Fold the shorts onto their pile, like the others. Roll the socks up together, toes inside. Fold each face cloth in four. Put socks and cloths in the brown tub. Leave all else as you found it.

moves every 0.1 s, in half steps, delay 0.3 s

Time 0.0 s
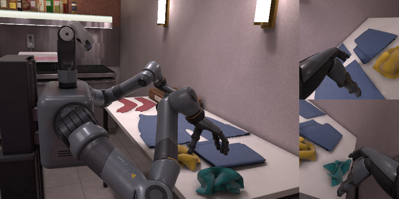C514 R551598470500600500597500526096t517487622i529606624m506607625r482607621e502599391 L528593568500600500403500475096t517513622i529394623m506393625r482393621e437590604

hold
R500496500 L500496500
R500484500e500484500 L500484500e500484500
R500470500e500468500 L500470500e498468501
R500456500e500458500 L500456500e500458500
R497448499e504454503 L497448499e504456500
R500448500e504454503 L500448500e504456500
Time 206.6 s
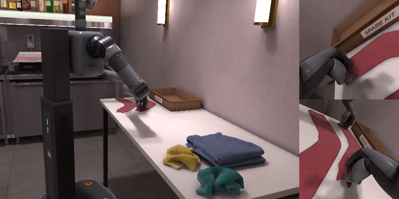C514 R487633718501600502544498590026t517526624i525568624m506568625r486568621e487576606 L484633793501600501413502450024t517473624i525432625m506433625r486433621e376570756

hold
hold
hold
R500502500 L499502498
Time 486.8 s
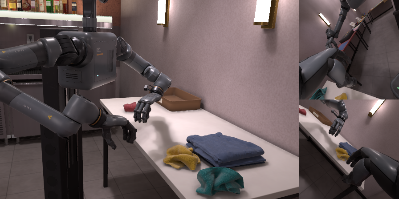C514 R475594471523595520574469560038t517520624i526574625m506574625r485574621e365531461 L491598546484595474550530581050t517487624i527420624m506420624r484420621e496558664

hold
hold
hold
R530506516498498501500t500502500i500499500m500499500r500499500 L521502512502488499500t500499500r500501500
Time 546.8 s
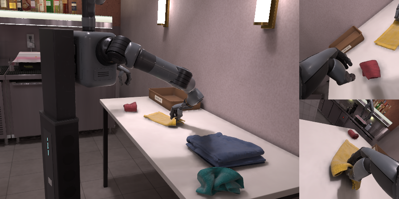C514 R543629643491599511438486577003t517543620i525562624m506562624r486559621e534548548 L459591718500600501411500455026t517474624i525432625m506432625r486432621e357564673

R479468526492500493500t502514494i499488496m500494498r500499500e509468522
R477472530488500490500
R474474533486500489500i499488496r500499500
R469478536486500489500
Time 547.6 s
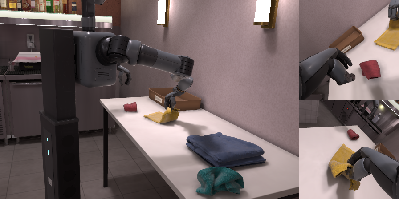C514 R536616653502600497437504578002t517543621i525561624m506561624r486558621e537536557 L459591718500600501411500455026t517474624i525432625m506432625r486432621e356564673

R468508539484500486500e477488565
R470510538484500486500m500494498
R472512534484500486500
R475516530485500488500t503516493
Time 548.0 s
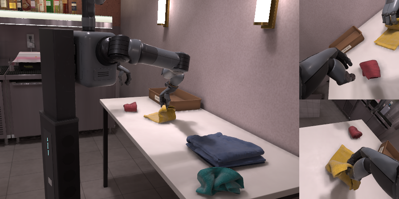C514 R528615662513598484439521576002t517543621i525561624m506561624r487557621e533534570 L459591718500600501411500455026t517474624i525432625m506432625r486432621e356564673

R478520527485500488500i499488495
R479526526485500488500r500499500
R482528522487498488500
R488516513492498493500i499488496
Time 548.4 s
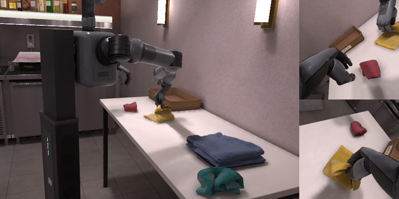C514 R522618669522593472442536573001t517543621i525560624m506560624r487556621e526533584 L459591718500600501411500455026t517474624i525432625m506432625r486432621e356564673

hold
hold
R502500499
hold
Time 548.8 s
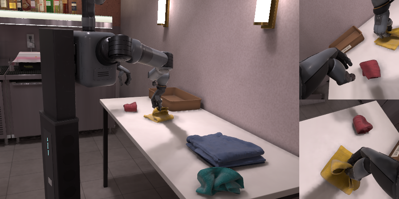C514 R519623674529588463444547568001t517542621i525560624m506560623r487556621e517536594 L459591718500600501411500455026t517474624i525432625m506432625r486432621e356564673

hold
hold
hold
R495506507499500498500
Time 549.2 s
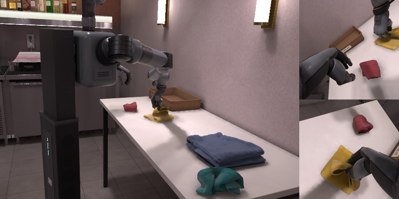C514 R519623674530588463444547568001t517542621i525560624m506560623r487556621e517536594 L459591718500600501411500455026t517474624i525432625m506432625r486432621e356564673

R488512517498500496500
R483514520496500497500
R485514519
R487514518499500498500
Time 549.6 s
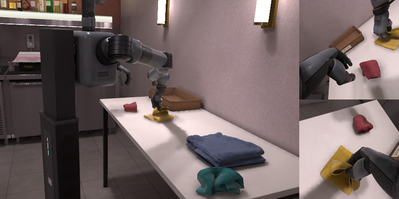C514 R519623674530588463445548568001t517542621i525560624m506560623r487556621e516536595 L459591718500600501411500455026t517474624i525432625m506432625r486432621e356564673

R488514515
R490510512
R491506509503500501500t502514494i499489496m500496499
R495504507504500503500t502510496i499492497m500497499
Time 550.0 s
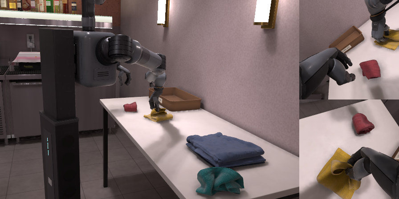C514 R516627678531587461446550567001t517542622i525560624m506560623r487556621e508540601 L459591718500600501411500455026t517474624i525432625m506432625r486432621e356564673

R498502505504500504500t502509497i499493498
R497500504504500504500t501505499i500495499m500498500r500501500
R498498501506500504500t500496501i500499500m500501501r500505500
R498498501506500504500t500489502i500503500m500504501r499508500
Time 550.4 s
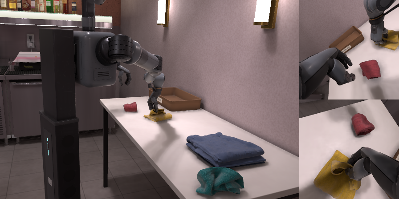C514 R514628681531587462445549568002t517542622i525560624m506560624r487556621e504541603 L459591718500600501411500455026t517474624i525432625m506432625r486432621e356564673

R498500501504500504500t500491501i500501500m500501500r500505500
R498500501504500504500t500486501i501507500m500506500r499507500
R496500502504500503500t500496500i500502500m500501500r500502500
R497500504504500503500t500493500i501506500m500506500r499506500
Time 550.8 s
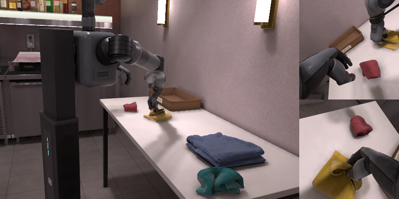C514 R513628681528590466444544570007t517538623i525561625m506561625r486560621e507541601 L459591718500600501411500455026t517474624i525432625m506432625r486432621e356564673

R497500504504500504500t500499500i500501500m500502500r500502500
R497500504507500505500t500494500i501506500m500506500r499506500
R496500506510500506500t500496500e513496491
R494500510512500510500
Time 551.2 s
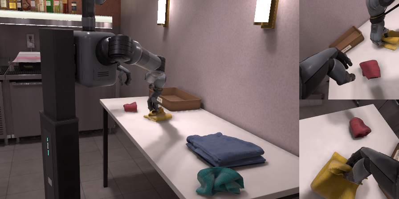C514 R513628682526591468443541571021t517528624i525565625m506565625r486565621e508542600 L459591718500600501411500455026t517474624i525432625m506432625r486432621e356564673

R490500512513500512500
R488500515515500512500
R486502516514500511500
R492502511510500506500
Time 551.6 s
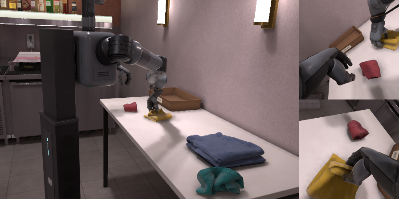C514 R512629683522594474441534573031t517523624i526570625m506570625r485570621e510542598 L459591718500600501411500455026t517474624i525432625m506432625r486432621e356564673

R497500504504500503500
hold
hold
hold
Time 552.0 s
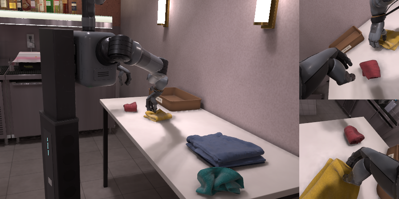C514 R509629687514598484439521576032t517523624i526571625m506571625r485571621e511544596 L459591718500600501411500455026t517474624i525432625m506432625r486432621e356564673

hold
R497496504501500502500
R493492508504500503500
R491488509504500504500
R490484507504500504500
R490478507507502505500
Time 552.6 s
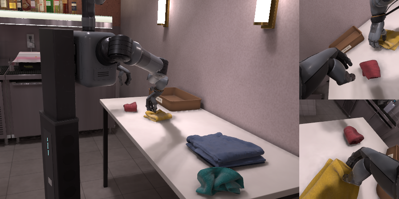C514 R508629687513598484438520576032t517523624i526571625m506571625r485571621e511544596 L459591718500600501411500455026t517474624i525432625m506432625r486432621e356564673

R492472506510504506500
R492466502508506507500
R490460498508508507500
R493454486509516504500e550470457
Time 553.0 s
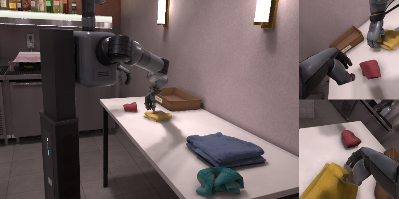C514 R506626689510599487438516577032t517523624i526571625m506571625r485571621e513543595 L459591718500600501411500455026t517474624i525432625m506432625r486432621e356564673

R498446470509524504500e562458440
R502438450510528506500
R503438443508528507500
R500460460505516506500
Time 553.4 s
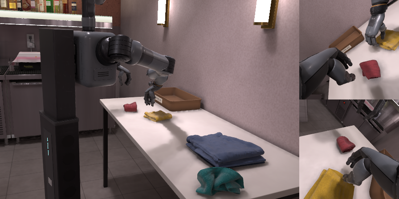C514 R504617689505600494444507582032t517523624i526571625m506571625r485571621e521539589 L459591718500600500411500455026t517474624i525432625m506432625r486432621e356564673

R499486485
hold
R497502504
hold
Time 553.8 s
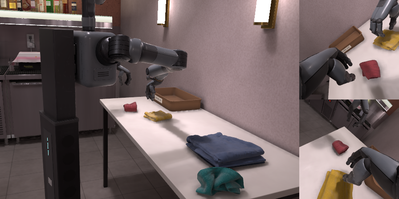C514 R505605679500600501459500591032t517523624i526571625m506571625r485571621e532531574 L459591718500600501411500455026t517474624i525432625m506432625r486432621e357564673

hold
hold
R499500498
hold
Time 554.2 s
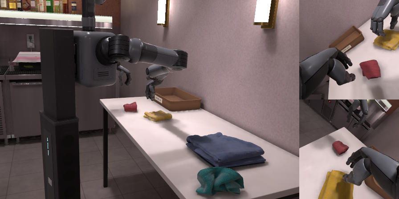C514 R504605680500600500459500591032t517523624i526571625m506571625r485571621e532531574 L459591718500600500411500455026t517474624i525432625m506432625r486432621e356564673

hold
hold
hold
R529490472500498500500 L516500470503490496500
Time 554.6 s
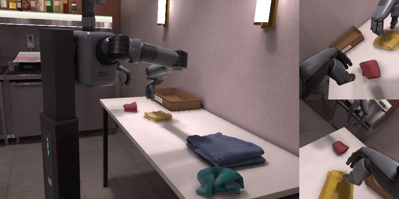C514 R504605679500600500459500591032t517523624i526571625m506571625r485571621e532531574 L459591718500600501411500455026t517474624i525432625m506432625r486432621e356564673

R557482444500492500500 L532502439504482494500
R570480431500490500500e526476436 L542502423505480493500
R570480429500490500500e520476438 L544500422508480494500
R569480432498490501500 L542502427507478492500
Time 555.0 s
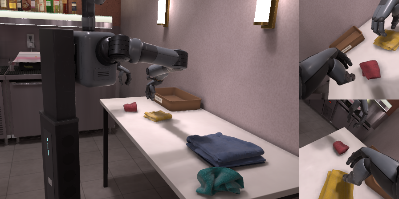C514 R505605679500600500459500591032t517523624i526571625m506571625r485571621e534531571 L459591718500600501411500454026t517474624i525432625m506432625r486432621e357565672

R568480435498490501500t500501500i500499500 L538502429505478493500
R566482435498490501500 L538502429505480493500
R568480435500490500500 L538502429505480493500
R570480434500490500500e503486453 L540502428505480493500
